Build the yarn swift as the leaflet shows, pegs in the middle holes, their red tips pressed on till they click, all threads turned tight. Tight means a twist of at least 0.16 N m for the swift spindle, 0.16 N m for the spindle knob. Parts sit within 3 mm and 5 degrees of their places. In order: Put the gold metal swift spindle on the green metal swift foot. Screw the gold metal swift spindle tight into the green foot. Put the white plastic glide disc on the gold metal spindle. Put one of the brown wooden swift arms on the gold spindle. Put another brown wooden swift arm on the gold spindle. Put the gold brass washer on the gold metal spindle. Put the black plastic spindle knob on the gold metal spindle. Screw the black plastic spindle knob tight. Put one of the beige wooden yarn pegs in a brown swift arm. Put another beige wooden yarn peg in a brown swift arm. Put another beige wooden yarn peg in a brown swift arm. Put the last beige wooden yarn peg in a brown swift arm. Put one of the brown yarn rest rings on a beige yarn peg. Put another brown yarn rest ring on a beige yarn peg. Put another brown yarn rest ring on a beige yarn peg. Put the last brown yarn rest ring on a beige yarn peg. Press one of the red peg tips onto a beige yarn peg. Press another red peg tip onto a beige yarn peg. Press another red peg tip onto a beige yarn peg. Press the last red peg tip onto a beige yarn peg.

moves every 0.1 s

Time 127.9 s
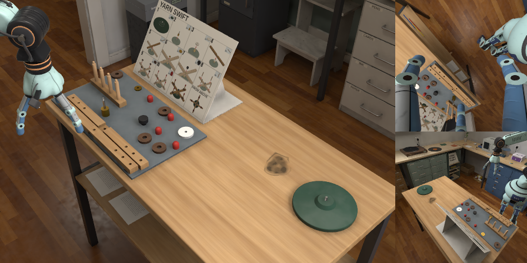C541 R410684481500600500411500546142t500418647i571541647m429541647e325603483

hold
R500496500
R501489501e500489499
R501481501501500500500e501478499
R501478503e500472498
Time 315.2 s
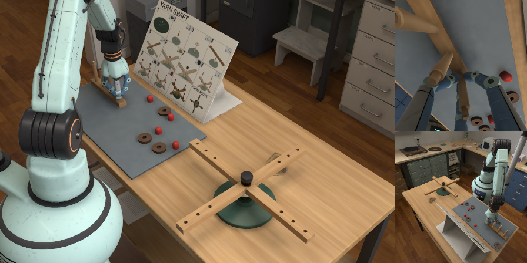C541 R429744588500600500596500472009t500489646i512507646m489506646e425617530

R500501500i487493492
R500502500m512493493
hold
hold
R500493500
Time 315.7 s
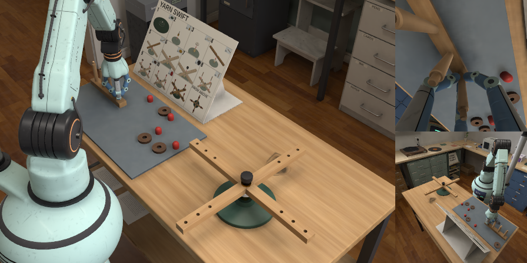C541 R429744588500600500596500472008t500489646i511507646m489506646e425617530

R500484499
R503474496
R509467490
R521467477
R533474463499501500500
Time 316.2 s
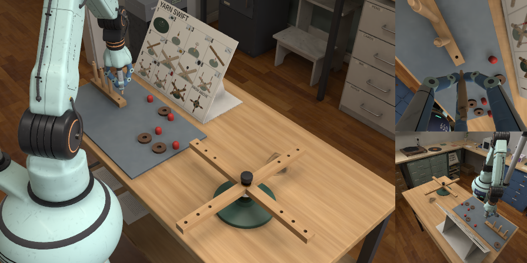C541 R436729581500600500596500472008t500489646i511507646m489506646e426608520

R540481455499502500500
R543487452500502500500
R544491450500503500500
R544492449499503500500
R545492449499503500500
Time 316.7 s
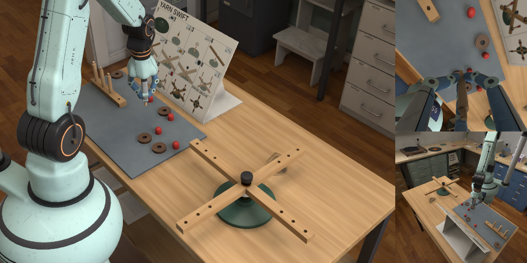C541 R460722554499600501595501467008t500489646i511507646m489506646e433598501

R545493450499504499500
R544493450499504499500
R544492449499504500500
R544493450498504500500
R545493450498504499500
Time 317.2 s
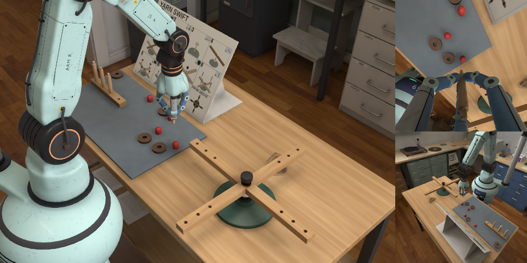C541 R484718527499600501592502460008t500489646i511507646m489506646e438594488

R546493449499504499500
R545493449499504499500
R545493450499504499500
R545493450499504499500
R545493450499504499500
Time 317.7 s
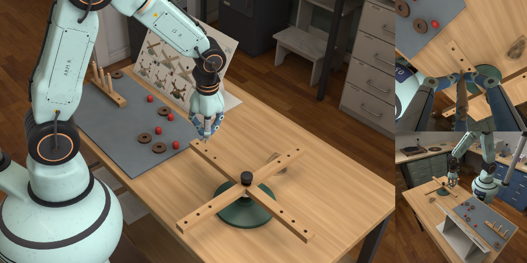C541 R508714499499600501588501453008t500489646i511507646m489506646e445595479

R546492449499504500500
R546493449498504500500
R546493449498504499500
R546493449499504499500
R545493449499504499500
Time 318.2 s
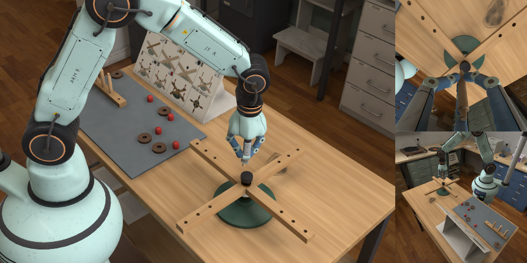C541 R533710472499600500585501447008t500489646i511507646m489506646e459600471

R545495450499504499500
R546498449499503500500i489492493m513494493
R545505450499503500500
R541512454499503499500
R532519464
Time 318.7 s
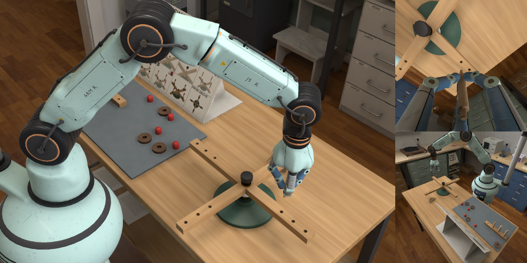C541 R556712445499600500581501442008t500489646i512506646m489506646e477612459

R522524476500501499500
R512522488
R504515496499501499500
R501508500
hold
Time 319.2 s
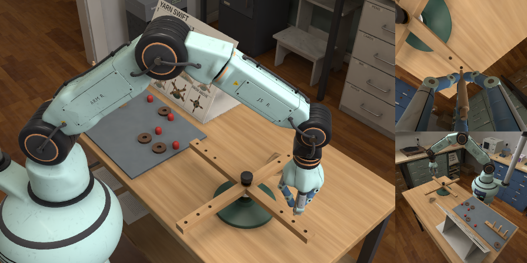C541 R561720441499600500581500441008t500489646i512506646m489506646e484620455

R500501500
hold
hold
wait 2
R499506500498500498500
R498511500497500497500
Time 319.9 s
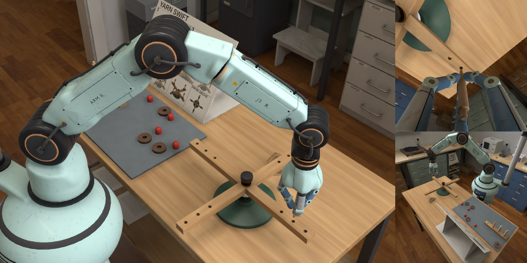C541 R560722441501600498581498441008t500489646i512506646m489506646e484619456

R498513500498500498500
R499513500i487493493m512493493
R500512500
R500511500
R500509500
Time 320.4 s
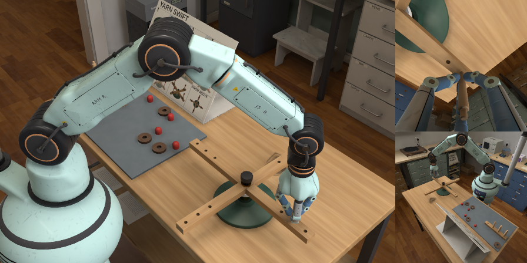C541 R560728441502600497581496441008t500489646i512507646m489506646e485621456

R500507500
R500505500
hold
hold
R500500500
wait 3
Rt500505498i494496497m506497497
Rt500501500i499500500m501500500
Rt500498500i502501500m498501500
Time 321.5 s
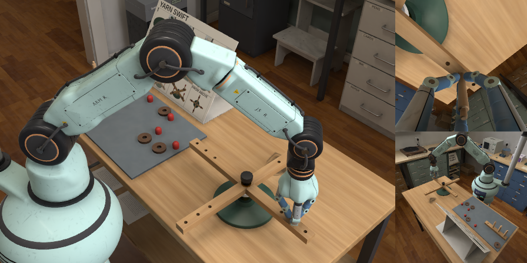C541 R560730441502600497581496441010t500488647i512507646m488507646e486622456

Rt500496500i503502500m497502500
Rt500490499i507504499m493504499
Rt500491500i507504500m493504500
Ri504502500m496503500
hold
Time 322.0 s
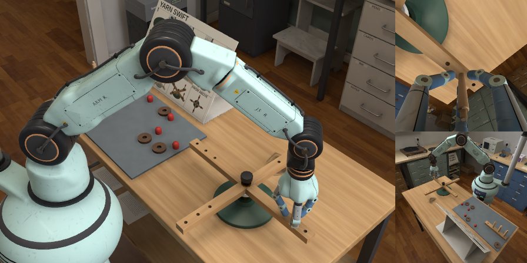C541 R560730441502600497581496441028t500478647i519511646m481511646e486622456

hold
hold
R500493500
R500483500
R500469500
R500459500
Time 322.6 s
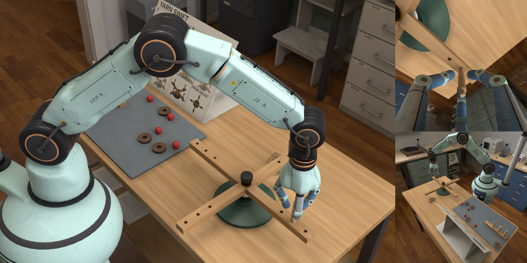C541 R560723441502600497581496441028t500478647i519511646m481511646e484619456

R497458503
R492463509
R481472522
R470480535500499501500
R462490545500498501500
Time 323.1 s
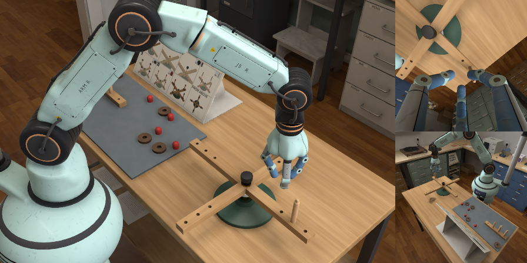C541 R552705450502600497581496442028t500478647i519511646m481511646e472607462

R458497549500498500500
R456501550500498501500
R456502550501497501500
R456503550501496501500
R456503549501496501500
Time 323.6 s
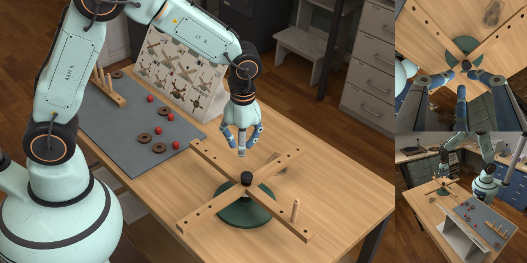C541 R526705480503600496585496447028t500478647i519511646m481511646e453597472

R456504550501497501500
R457504550501497501500
R457503550501496502500
R456503550501496502500
R457504550501496501500
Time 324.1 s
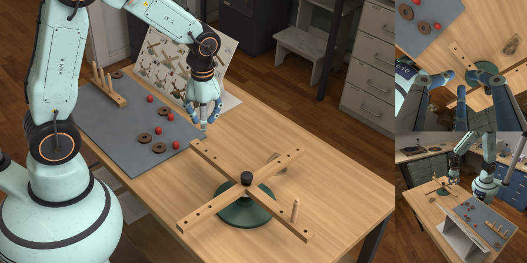C541 R502707507502600497588497453028t500478647i519511646m481511646e439592478

R457503551501496501500
R456503551501496501500
R457503550502496501500
R457504551502496501500
R456504551501497502500
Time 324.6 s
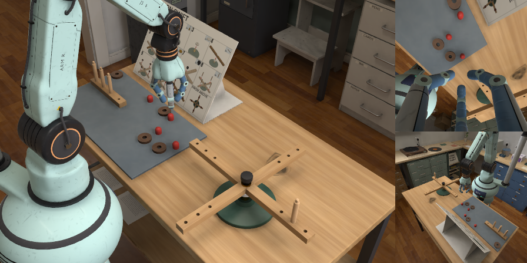C541 R477709534502600497591497459028t500478647i519511646m481511646e432592483

R457503551501497502500
R457503551502496501500
R456504551502496501500
R456504551501496501500
R456504552501496502500
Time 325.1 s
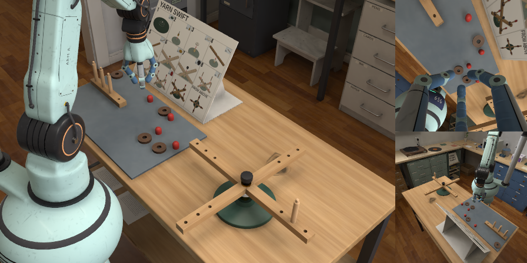C541 R453710561501600498594498466028t500478647i519511646m481511646e429595495

R457504552501496502500
R457504551501496501500
R456505551501497501500
R457509550501497501500
R460513547
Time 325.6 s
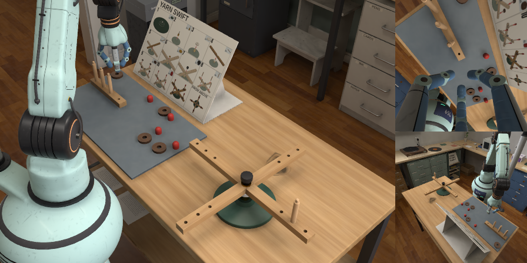C541 R432713585501600498596499472028t500478647i519511646m481511646e424603514

R469518537501498501500
R478522527
R488519515
R495513506
R499507502
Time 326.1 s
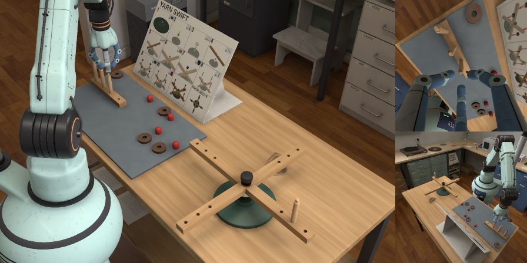C541 R421722598500600499596500473028t500478647i519511646m481511646e420612526

R500503501501499500500
hold
R500501500
hold
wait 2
R500506500
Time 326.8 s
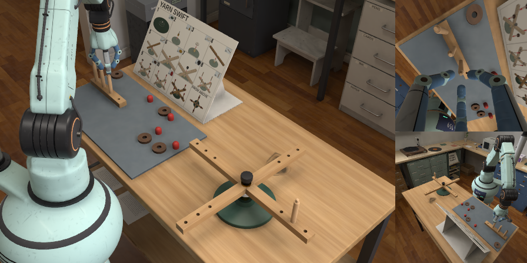C541 R421723598500600500597500474028t500478647i519511646m481511646e420612526

R500514500
R499526500
R499535500
R500537500
R500531500
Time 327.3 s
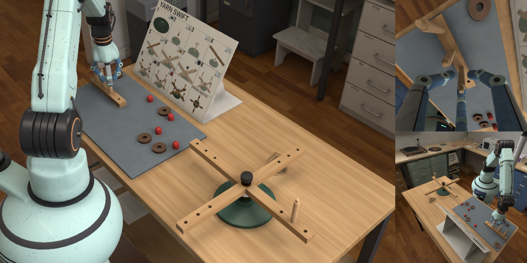C541 R421735598500600499597500474028t500478647i519511646m481511646e420619532

R500521500
R500513499
R500506499
R500502500
hold
hold
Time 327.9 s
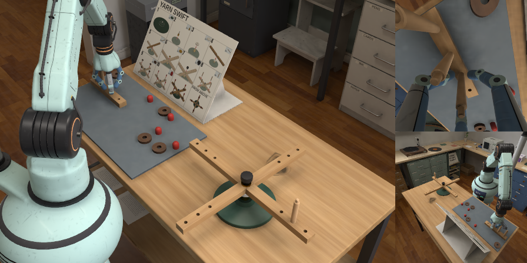C541 R421744598500600500597500474028t500478647i519511646m481511646e420622535

Rt500505500i497498500m503498500
hold
Rt500505500i497498500m503497500
Rt500505500i497498500m503497500
Rt500505500i497498500m503498500
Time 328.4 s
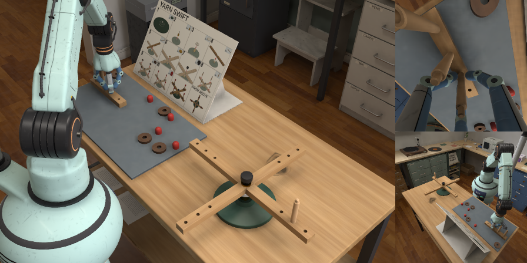C541 R421744598500600500597500474017t500485647i515509646m485508646e420622535

Rt500505500i497498500m504498500
Rt500505500i496498500m504498500
Rt500505500m504498500
Rt500501499i499500499m501499499
Rt500505497i494497497m506497497
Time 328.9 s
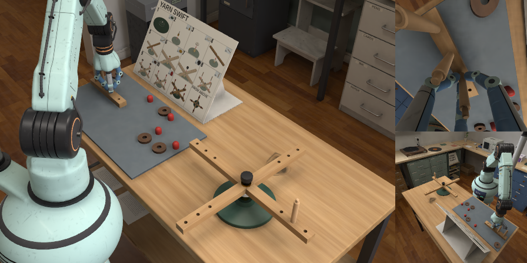C541 R421744598500600500597500474011t500489647i513508647m488507647e420622535

Rt500509495i489494494m511494493
Rt500511494i487492492m514492492
Rt500510495
R500501500m512493493
R500502500i488493493
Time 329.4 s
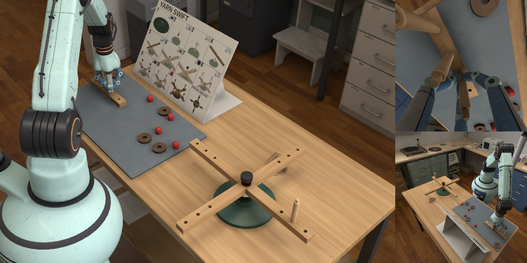C541 R421744598500600500597500474008t500490646i512507646m489506646e420622535

hold
hold
R501493500
R501484499
R504474496
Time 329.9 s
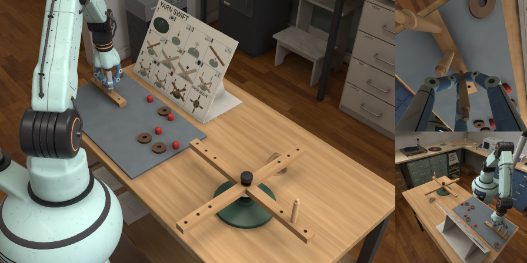C541 R421740597500600500597500474008t500490646i512507646m489506646e420620534

R509467490500501500500
R521467477500502500500
R533472464500502500500
R541480456500503500500
R544485453499504500500
